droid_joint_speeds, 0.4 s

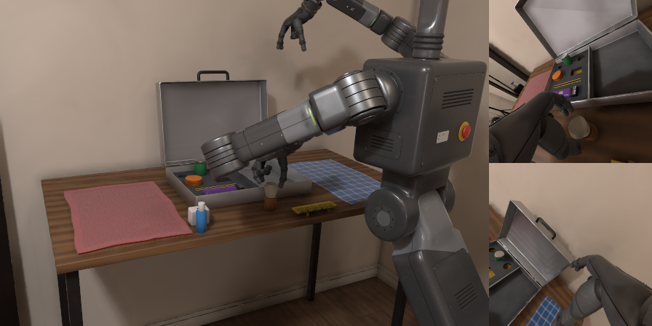R joints 115 27 -80 69 -102 90 -138, 586 -151 488, 0 0 -100, 100 0 0, 96, tips 15 -12 123, 23 106 124, 6 106 125, -10 40 66, -22 39 60. L joints 56 34 -81 127 23 -105 98, 380 108 96, 0 0 -100, -95 -30 0, 55, tips 15 -12 124, 24 -82 125, 6 -82 125, -10 -40 66, -22 -39 60. Torso joints 357. Base. Camera -552 1003 560, 73 -61 -30, -63 -77 4

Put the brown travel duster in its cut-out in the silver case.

[0.00, 0.00, 0.00, 0.00, 0.00, 0.00, 0.00, 0.00, 0.000, 0.000, 0.000, 0.000, 0.000, 0.000, 0.000, 0.000, 0.000, 0.000, 0.000, 0.000, 0.000, 0.000, 0.000, -0.06, 0.01, -0.04, -0.05, -0.09, 0.08, 0.01, 0.42, 0.000, 0.000, 0.000, 0.000, 0.000, 0.000, 0.000, 0.000, 0.000, 0.000, 0.000, 0.000, 0.000, 0.000, 0.000, 0.000, 0.000, 0.000, 0.000]
